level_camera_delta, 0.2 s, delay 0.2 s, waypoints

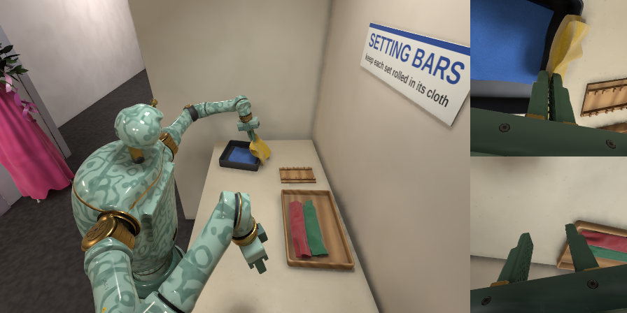R 27 573 344, 25 97 4, -35 5 93, 41. L 63 660 1106, 25 96 -7, 93 -26 -26, 4. Base. Camera 786, -3 57 82, 100 5 0

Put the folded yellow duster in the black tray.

R500500500500501499500 L471519508500500499497 B500500500
